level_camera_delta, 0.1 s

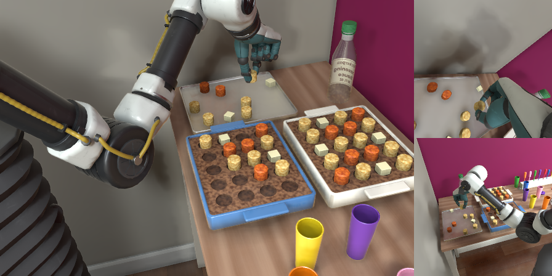R 65 404 735, 0 100 1, 54 -1 84, 9, tips 15 30 124, 15 63 125, 7 45 63, -10 42 57, -22 42 51. Base. Camera 487, -5 61 79, 100 8 0

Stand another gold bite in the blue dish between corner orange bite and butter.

R489499448499500501491t501510498i501491497m500500500r500500500l500500500 B500500500
